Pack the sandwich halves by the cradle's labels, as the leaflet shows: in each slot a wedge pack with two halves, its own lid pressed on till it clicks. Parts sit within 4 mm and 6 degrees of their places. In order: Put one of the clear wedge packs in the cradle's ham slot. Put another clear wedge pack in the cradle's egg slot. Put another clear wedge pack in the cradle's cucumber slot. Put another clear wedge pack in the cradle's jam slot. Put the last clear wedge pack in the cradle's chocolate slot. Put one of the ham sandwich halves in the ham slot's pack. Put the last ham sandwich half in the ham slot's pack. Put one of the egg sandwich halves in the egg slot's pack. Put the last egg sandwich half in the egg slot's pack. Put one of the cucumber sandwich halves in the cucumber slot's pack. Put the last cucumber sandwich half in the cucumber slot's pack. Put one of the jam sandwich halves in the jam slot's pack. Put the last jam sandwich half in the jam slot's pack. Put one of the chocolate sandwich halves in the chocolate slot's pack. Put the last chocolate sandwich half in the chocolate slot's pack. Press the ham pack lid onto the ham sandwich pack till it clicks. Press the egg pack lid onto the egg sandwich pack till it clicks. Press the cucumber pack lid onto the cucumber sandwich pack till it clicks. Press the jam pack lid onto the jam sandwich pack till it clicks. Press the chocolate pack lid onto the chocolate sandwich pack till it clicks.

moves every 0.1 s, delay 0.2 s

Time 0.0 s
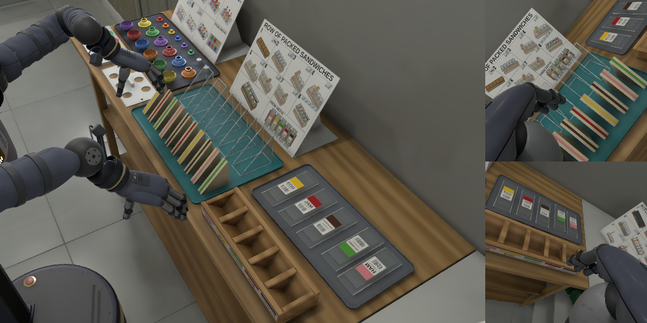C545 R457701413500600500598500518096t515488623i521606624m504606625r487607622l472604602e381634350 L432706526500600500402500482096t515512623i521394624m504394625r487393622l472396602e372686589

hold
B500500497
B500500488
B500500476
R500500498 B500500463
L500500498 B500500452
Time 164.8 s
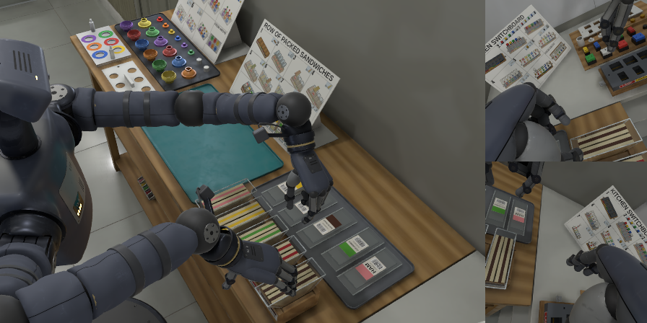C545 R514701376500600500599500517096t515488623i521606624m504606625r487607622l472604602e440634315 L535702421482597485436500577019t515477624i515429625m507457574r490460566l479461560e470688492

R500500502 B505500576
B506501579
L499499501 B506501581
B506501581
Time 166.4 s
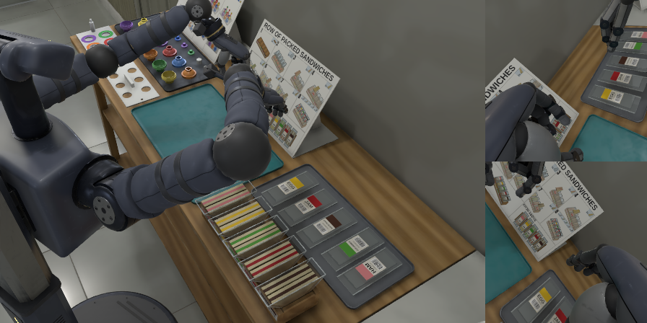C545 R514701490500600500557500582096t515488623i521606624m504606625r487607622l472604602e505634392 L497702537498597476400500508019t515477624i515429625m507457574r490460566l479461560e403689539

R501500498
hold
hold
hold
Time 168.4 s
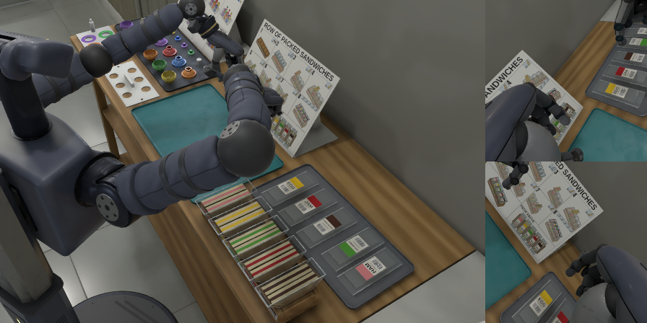C545 R519705487499600502567499574047t515503624i515587625m506544575r490540566l478539560e506636388 L496702538499597476400500506019t515477624i515429625m507457574r490460566l479461560e402688539

R533524467503527502500t500504500i500496500
R534524467503527501500t500503500
R534524467503527500500t500503500
R534524467503527500500t500501500i500498500
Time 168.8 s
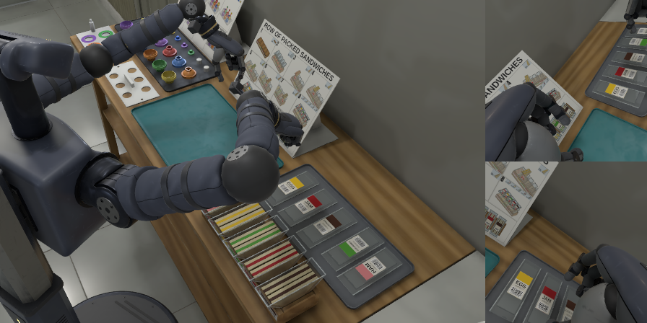C545 R533715474498600508590498544035t515512624i515579625m506544575r490540566l478539560e508643381 L496702538498597476400500506019t515477624i515429625m507457574r490460566l479461560e402688539

R534524466503527500500t500507499i501491499m500500498r500501498l501500499
R534524466503527499500t500501500i500501500m500500499r500501500l501500500e504513493
R534524466503527499500i500503500m500500501e505512496
R534524467503526499500m500500501e506514498
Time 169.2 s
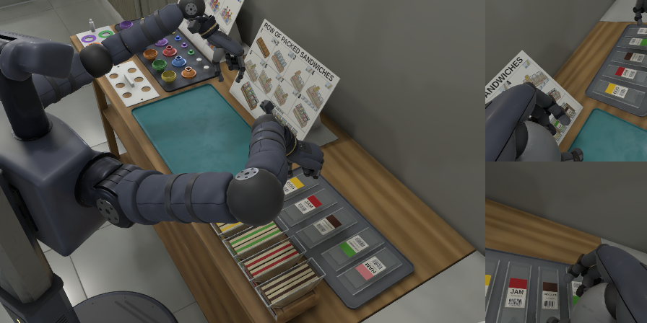C545 R547725459501599514600498506027t515516624i516573625m506544573r490540565l479539559e510650376 L496702538498597476400500506019t515477624i515429625m507457574r490460566l479461560e402689539

R533524467503526499500e507516499
R533525467503527498500e508518500
R533524467503527498500e509520501
R533524467503527498500e509522502
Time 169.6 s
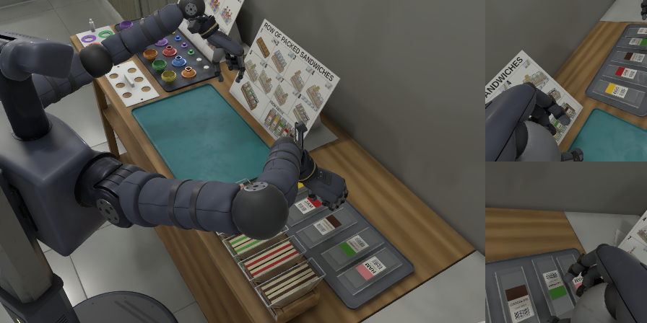C545 R562736445508598517594498467031t515515624i515578625m506544574r490540566l479539560e513657375 L496702538498597476400500506019t515477624i515429625m507457574r490460566l479461560e402688539

R533524468502526497500e510525503
R532524469502526497500e510529503
R530526471503525498500e509527504
R527529474503522498500e510520512
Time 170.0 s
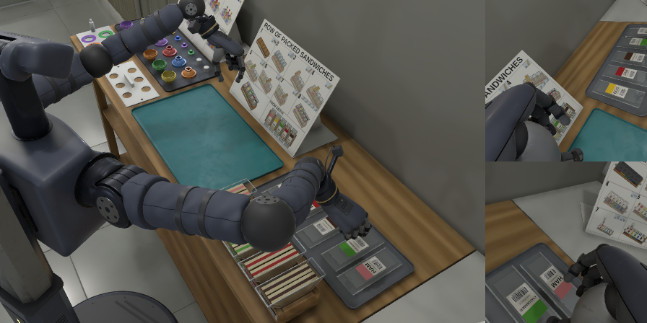C545 R577746431518597516574497433031t515515624i515578625m506544574r490540566l479539560e517668376 L496702538499597476400500506019t515477624i515429625m507457574r490460566l479461560e402688539

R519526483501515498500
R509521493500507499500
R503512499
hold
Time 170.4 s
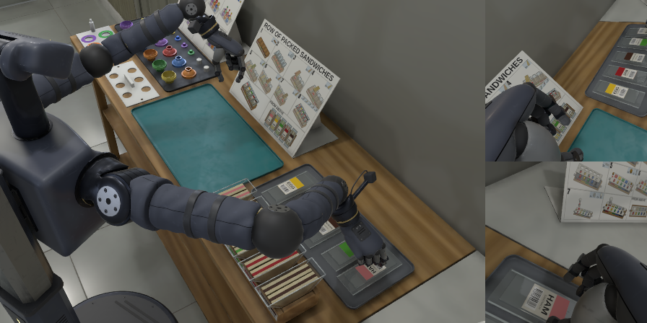C545 R587758422524596513553498415031t515515624i515578625m506544574r490540566l479539560e521673381 L496702538498597476400500506019t515477624i515429625m507457574r490460566l479461560e402688539

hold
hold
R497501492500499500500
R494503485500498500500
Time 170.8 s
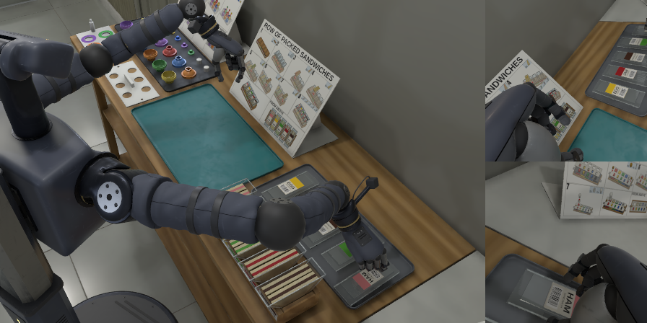C545 R587760421525596512552498415031t515515624i515578625m506544574r490540566l479539560e521673382 L496702538498597476400500506019t515477624i515429625m507457574r490460566l479461560e402688539

R493509484501498500500
R494515487501498500500
R497518492e499509496
R500518499e503503505
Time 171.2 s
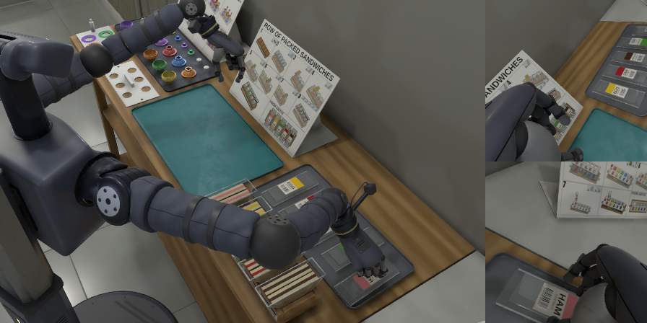C545 R585762416524596514554499416031t515515624i515578625m506544574r490540566l479539560e518680373 L496702538498597476400500506019t515477624i515429625m507457574r490460566l479461560e402688539

R502516501e506498512
R501513501e506496513
R500507501
hold
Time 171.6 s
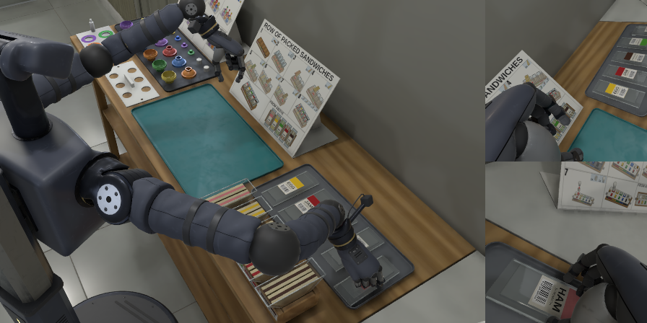C545 R585770415524596514555498416031t515515624i515578625m506544574r490540566l479539560e520680377 L496702538498597476400500506019t515477624i515429625m507457574r490460566l479461560e402688539

hold
hold
Rt500502500i500499500
Rt500507500i500494500m500500499r500500499l500500499
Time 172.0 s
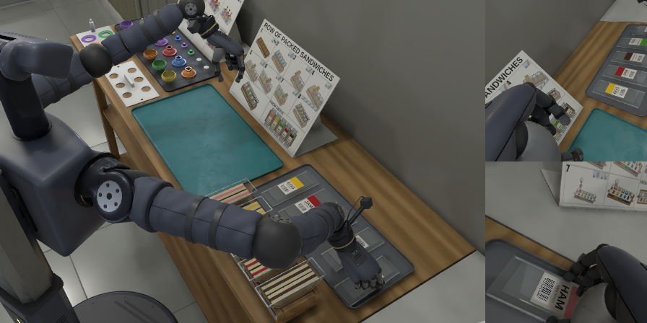C545 R585771415524596514555499416031t515515624i515579625m506544574r490540566l479539560e520680377 L496702538498597476400500506019t515477624i515429625m507457574r490460566l479461560e402688539

Rt501512499i501489499m500500497r500500497l500500497
Rt501514498i501486498
Rm500500497r500500497l501500497
Rt500513498i501486498m500500497r500500497l501501497
Rm500500497
Rm500500497r500500497l500500498
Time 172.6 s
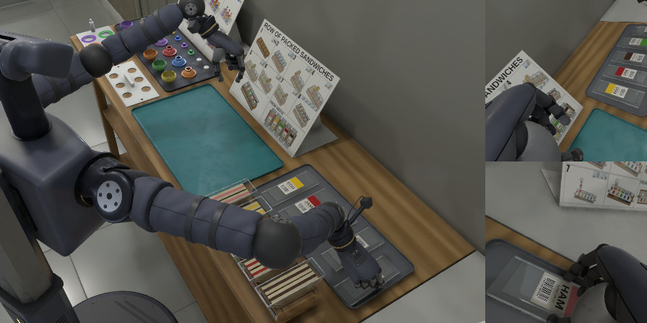C545 R585771415524596514555499416029t515517624i515579625m506544571r490540563l479539556e520680377 L496702538499597476400500506019t515477624i515429625m507457574r490460566l479461560e402688539

Rm500500497l500500498
R500497499m500500497r500501497l500500498
R500489499
R500481499m500500497r500501498l500501498e488528474
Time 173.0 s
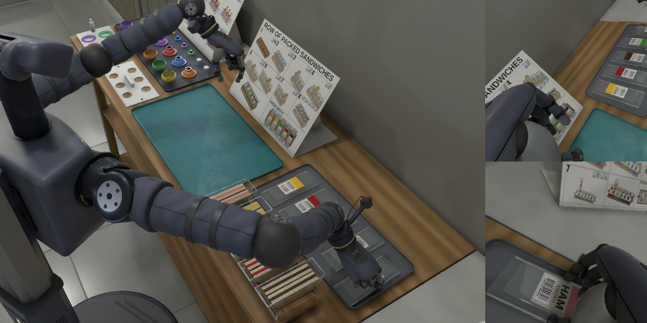C545 R585771415524596514555499416029t515517624i515579625m506544567r490540559l479540554e520680377 L496702538498597476400500506019t515477624i515429625m507457574r490460566l479461560e402688539

R498479501500499500500e482553469
R497481501500498500500e484548478
R498481501m500501499r499501499l500501499
R498479501499498499500
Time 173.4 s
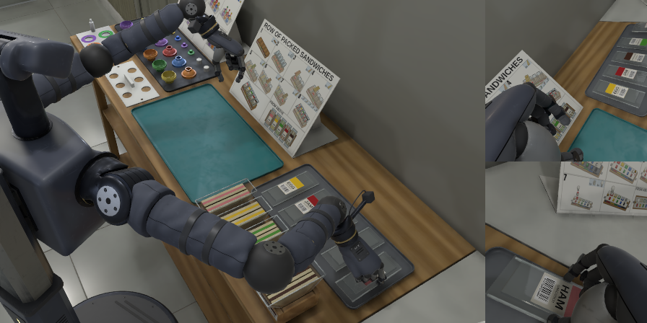C545 R585763416523596515556499417029t515517624i515579625m506544564r490541557l478541551e514696366 L496702538498597476400500506019t515477624i515429625m507457574r490460566l479461560e402689539

R495475504500495500500
R487464507500488500500
R479459510500480500500
R472467513500474500500e479523483
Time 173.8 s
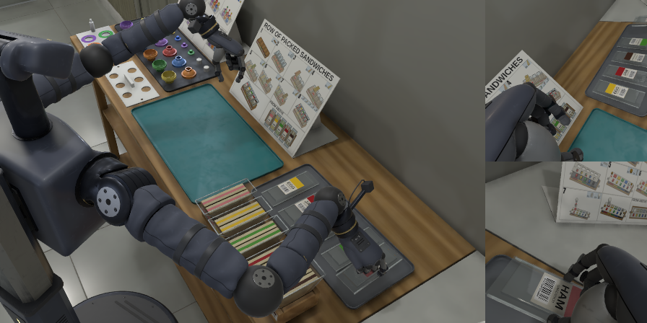C545 R583753417522596516561499421029t515517624i515579625m506545563r490542556l478542551e509704362 L496703538498597476400500506019t515477624i515429625m507457574r490460566l479461560e402688539

R469479516500470499500e478521485
R468490518500468499500e477520486
R468496519500467500500e477518486
R468498519500468500500e479515488
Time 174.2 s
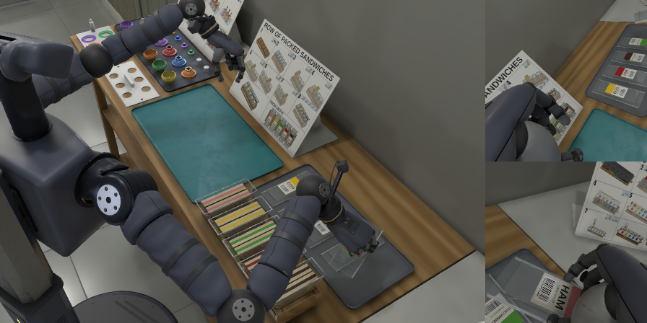C545 R571740423516596523587498450029t515517624i515579625m506545563r490542556l478542551e500713356 L496702538498597476400500506019t515477624i515429625m507457574r490460566l479461560e402688539

R468498519500468500500e481512490
R469498519500468500500e484509491
R469498519501468501500e487506492
R468499519501468501500e490503494
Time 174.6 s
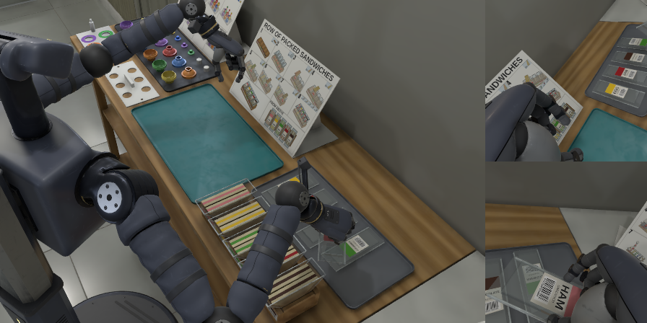C545 R557740432503596527600498496029t515517624i515579625m506545563r490542556l478542551e492718351 L496702538498597476400500506019t515477624i515429625m507457574r490460566l479461560e402688539

R468498519500468500500
R468498519500468500500
R468498519500467501500
R468498520500467501500
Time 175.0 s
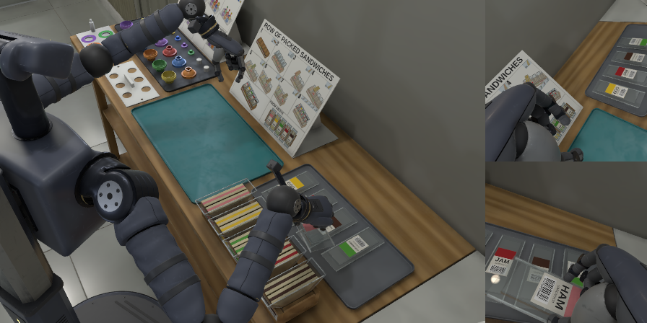C545 R543739440491596526591498542029t515517624i515579625m506545563r490542556l478542551e489719349 L496702538498597476400500506019t515477624i515429625m507457574r490460566l479461560e402688539

R468498520500468501500
R468499520501468501500
R468499520501468500500
R468498520500468500500e521483510
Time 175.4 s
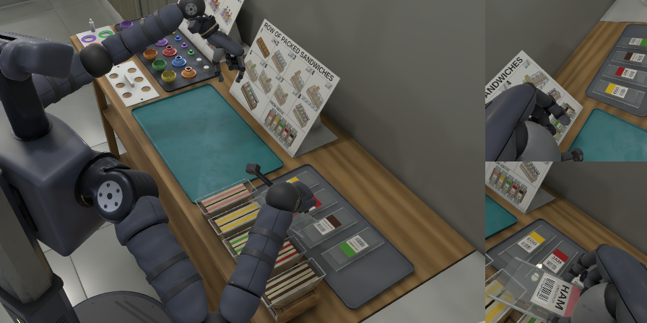C545 R529738448479596518561498580029t515517624i515579625m506545563r490542556l478542551e493717351 L496702538498597476400500506019t515477624i515429625m507457574r490460566l479461560e402688539

R468498520500468501500
R467499520499468501500
R467498521500468500500
R467498521500468500500
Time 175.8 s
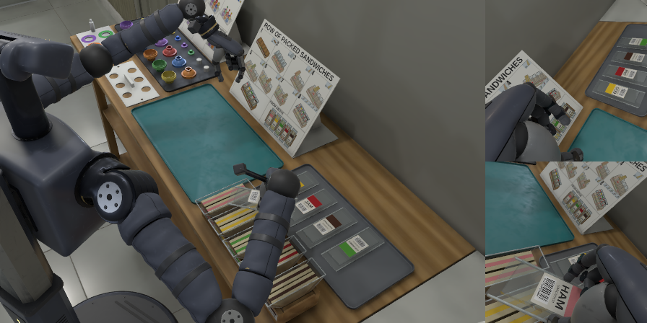C545 R515737456473596507517498598029t515517624i515579625m506545563r490542556l478542551e503708357 L496702538498597476400500506019t515477624i515429625m507457574r490460566l479461560e402689539

R468499520500468501500
R468499519500469501500
R473502517500474500500
R482509511500484500500
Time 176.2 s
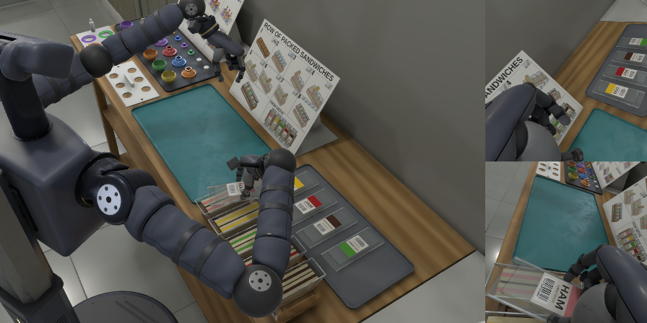C545 R501737464473596493469498595029t515517624i515579625m506545563r490542556l478542551e516688369 L496702538498597476400500506019t515477624i515429625m507457574r490460566l479461560e402688539

R491512505500492500500
hold
R500502499
hold
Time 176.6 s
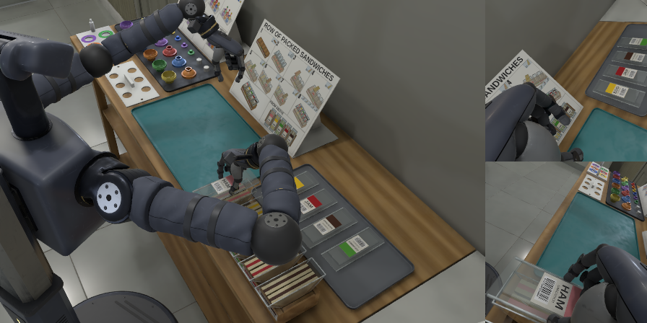C545 R494740469475596488449498586029t515517624i515579625m506545563r490542556l478542551e520676378 L496702539498597476400500506019t515477624i515429625m507457574r490460566l479461560e402689539

hold
R500506501499500501500
R501511501498500501500e503501507
R501515500498500501500e503500507
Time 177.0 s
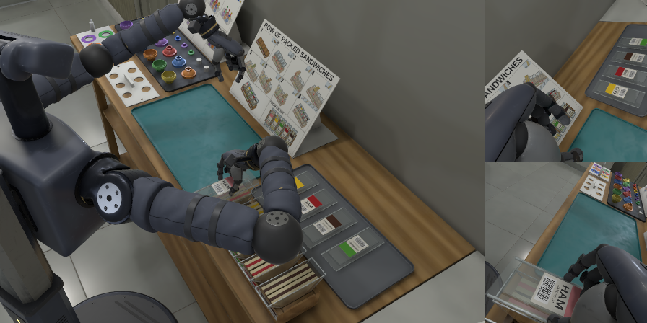C545 R494740468475596488450498586029t515517624i515579625m506545563r490542556l478542551e520676379 L496702538498597476400500506019t515477624i515429625m507457574r490460566l479461560e402689539

R500516500
R499514500
R499512500
R499511499
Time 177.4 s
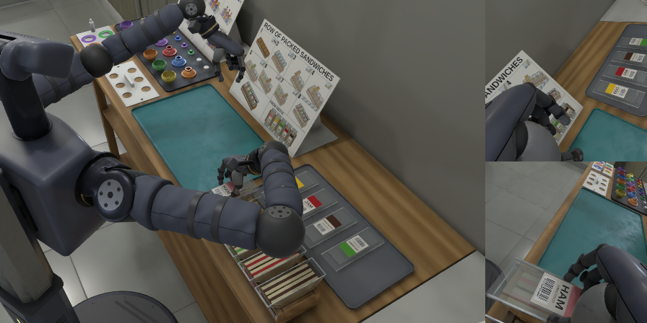C545 R494746469474595486450499586029t515517624i515579625m506545563r490542556l478542551e521676382 L496702538498597476400500506019t515477624i515429625m507457574r490460566l479461560e402688539

R499513498
R499515498
R498517497
R498517497
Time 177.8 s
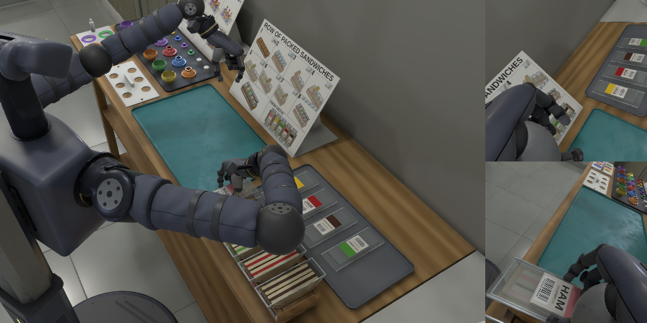C545 R494748469474596487450499586030t516516624i515578625m506545563r490542556l478542551e522676383 L495702538499597477400500506019t515477624i515429625m507457574r490460566l479461560e402688539

hold
R499513496
R500508497
R500501497
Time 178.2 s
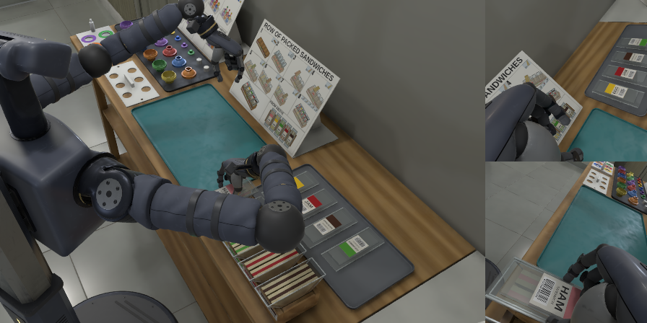C545 R494748469475596486450499586031t516515624i516577625m506545563r490542556l478542551e522675383 L495702538499597477400500506019t515477624i515429625m507457574r490460566l479461560e402689539

R501495498
R500490499
R500488500
R499492500
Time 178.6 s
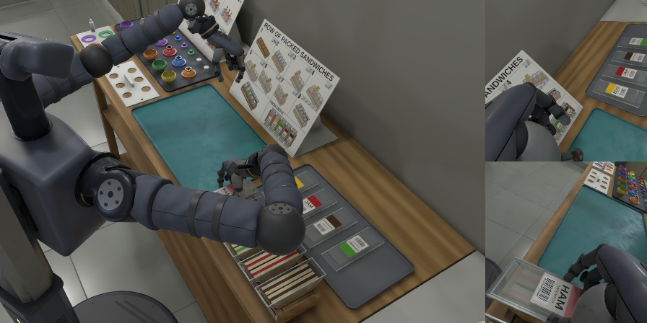C545 R494747469474595486449499586030t515517624i515578625m506545563r490542556l478542551e521676381 L496703538498597476400500506019t515477624i515429625m507457574r490460566l479461560e402688539

hold
R500499500
hold
hold
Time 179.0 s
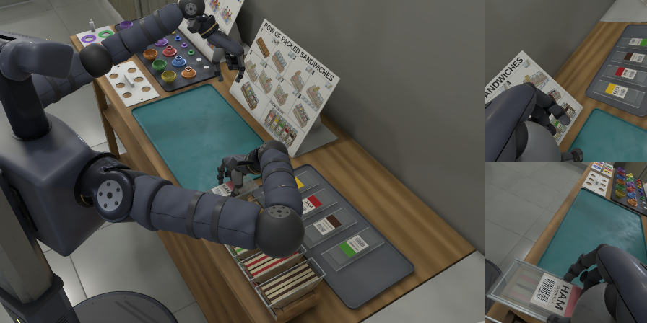C545 R494744469474596486450499586030t515517624i515578625m506545563r490542556l478542551e521676381 L496702538498597476400500506019t515477624i515429625m507457574r490460566l479461560e402688539

R499504500
R499510500t501512498i501488498r500501499
R500510500t500505500i500495500
R500505500t500499500i500501500r500499500
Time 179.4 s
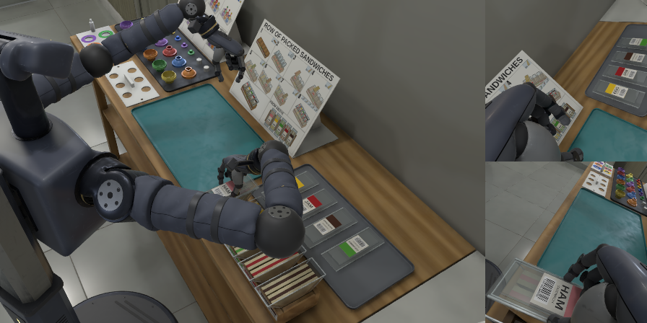C545 R494746468474595486450499586030t515517624i515578625m506545563r490542556l478542551e521676381 L496702538498597476400500506019t515477624i515429625m507457574r490460566l479461560e402688539

R500501500t500498500i500502500r500499501
Rt500496500i500503500
Ri500503500
Ri500501500
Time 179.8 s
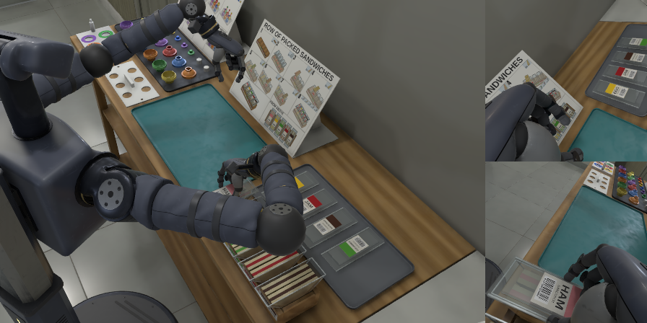C545 R494748468474595486450499586032t515515624i515580625m506545563r490542556l478542551e521676382 L496702538498597476400500506019t515477624i515429625m507457574r490460566l479461560e402688539

Rt500498500m500499505r500498503l500499503
R500496500m500499506r500499506
R500490500m500500506l501498506
R499479500m500500506r500500503l501499503
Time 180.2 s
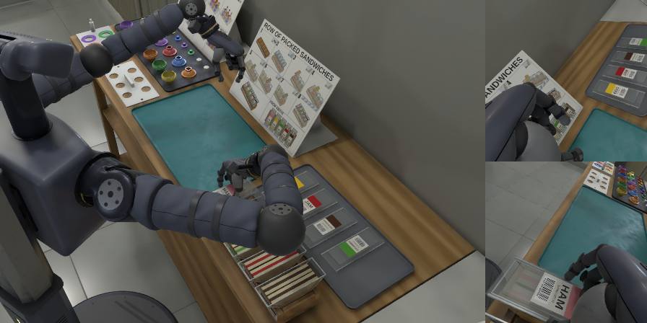C545 R494747468474595486450499586035t515512624i515582625m506544567r490540560l478541553e521676382 L496702538498597476400500506019t515477624i515429625m507457574r490460566l479461560e402688539

R499469500m500500505r500500502
R500463500r500500502l500500502
R500463500m500500502r500500502
R499471500r500500502
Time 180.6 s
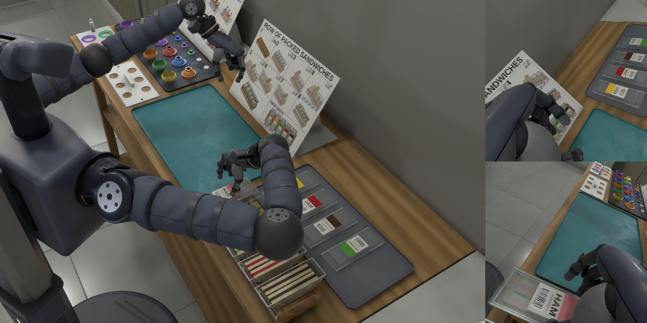C545 R494735469474596486450499586036t515512624i515582625m506544573r490540563l479540557e520676378 L496702538498597476400500506019t515477624i515429625m507457574r490460566l479461560e402688539

R499481500r500500502l500500502
R500491500
R500497500l501500501
hold
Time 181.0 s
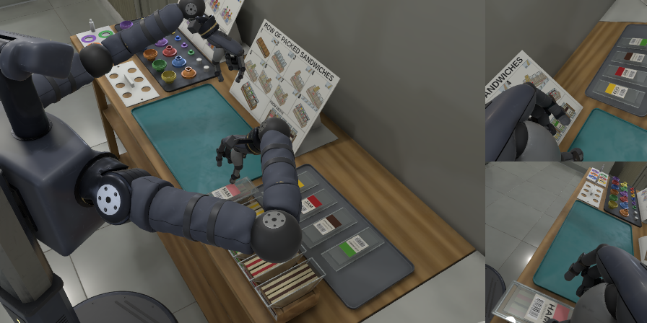C545 R494726469474596486450499586036t515512624i515582625m506544574r490540566l478539559e519675377 L496702538498597476400500506019t515477624i515429625m507457574r490460566l479461560e402688539

hold
R500499500 L500499500
R500494500e500495501 L500494500e500494500
R500486501e500487500 L500486500e500486500
R500479500e500482500 L499478500e501480500
R499476500e500481500 L499476500e501479499
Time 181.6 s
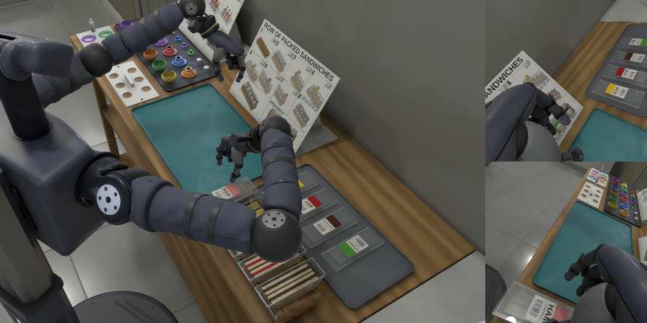C545 R494724469474595486450499586036t515512624i515582625m506544574r490540566l479539559e519672377 L496701538498597476400500506019t515477624i515429625m507457574r490460566l479461560e402685539

R499478500e500482500 L499478500e501480500
R500482500e500483500 L500483500e500482500
R500484500e500483500 L500484500e500484500
R500484500e500482500 L500483500e500483500
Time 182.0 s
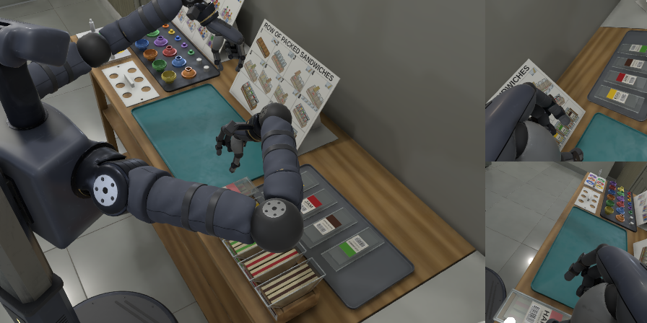C545 R494715469474596486450499586036t515512624i515582625m506544574r490540566l479539559e519664377 L496691538498597476400500506019t515477624i515429625m507457574r490460566l479461560e402677538

R500483500e500482500 L500482500e500482500
R500483499e500483500 L500483500e500483500
R499482499e500482500 L500483500e500483500
R499483500e500481500 L500483500e499482501
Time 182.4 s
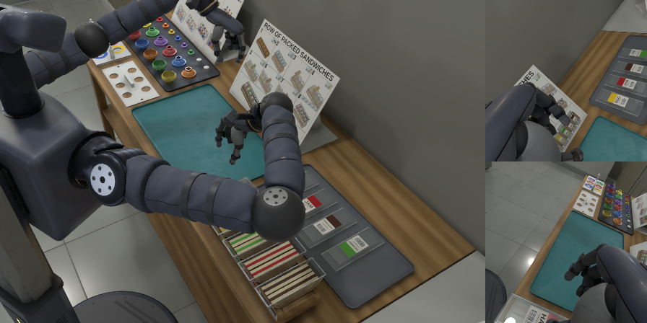C545 R494707469474595486450499586036t515512624i515582625m506544574r490540566l479539559e519657377 L496684538498597476400500506019t515477624i515429625m507457574r490460566l479461560e402669538

R500487500e501482501 L499487500e499485501
R500494500e501489501 L499493500e499493502
hold
L500501500
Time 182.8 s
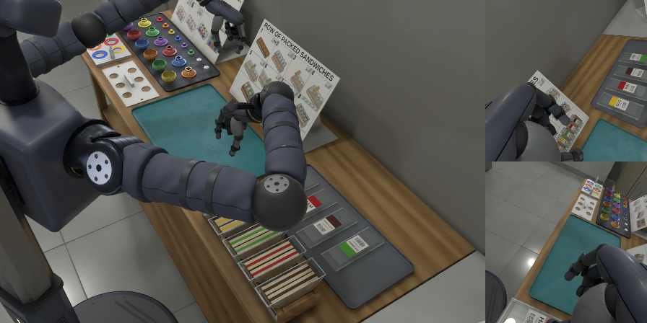C545 R494701468474595486449499586036t515512624i515582625m506544574r490540566l479539559e519650377 L496677538498597476400500506019t515477624i515429625m507457574r490460566l479461560e402663539

hold
hold
hold
R500499500
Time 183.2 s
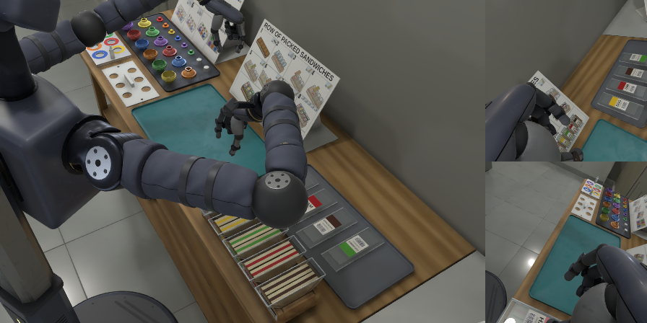C545 R494701469474595486450499586036t515512624i515582625m506544574r490540566l479539559e519650377 L496678538498597476400500506019t515477624i515429625m507457574r490460566l479461560e402664539

R502499500
R504499500500501500500
R506499499501502500500
R508499499501503500500e498502495
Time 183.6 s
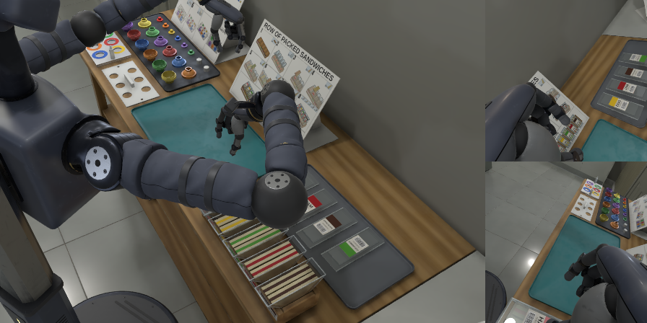C545 R495701469474595486450499587036t515512624i515582625m506544574r490540566l479539559e519650377 L496677538498597476400500506019t515477624i515429625m507457574r490460566l479461560e402664539

R509499499501503500500e498500496
R511499498501503500500e498502496
R513500498502503500500e497503493
R514500498502503500500e497504492
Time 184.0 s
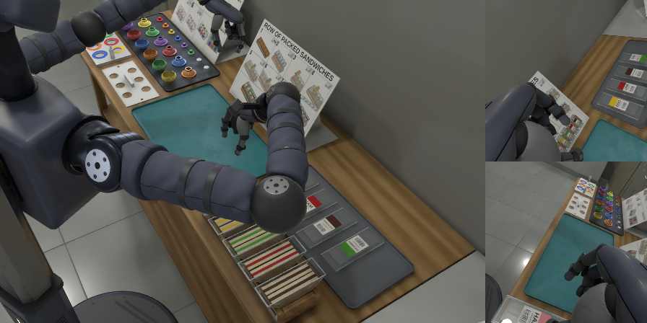C545 R499701468473596489454497589036t515512624i515582625m506544574r490540566l479539559e518651375 L496677538498597476400500506019t515477624i515429625m507457574r490460566l479461560e402664539

R515499498502504500500e498507495
R516500498502504500500e498508494
R517500498502504500500e498507495
R517501498503504500500e497509494
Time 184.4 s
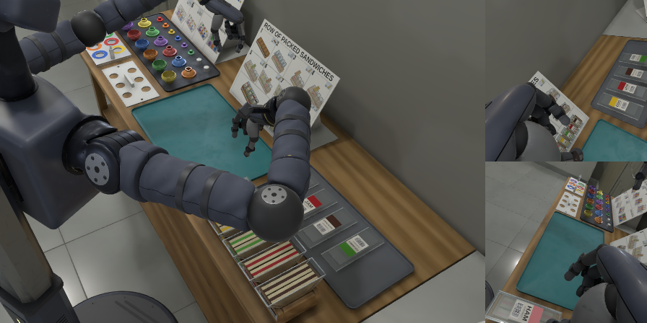C545 R506701467472596494459494591036t515512624i515582625m506544574r490540566l479539559e517654372 L496677538498597476400500506019t515477624i515429625m507457574r490460566l479461560e402664539

R516502499503504501500e498511495
R516502499503504501500
R516503500503504501500
R515503501504503501500
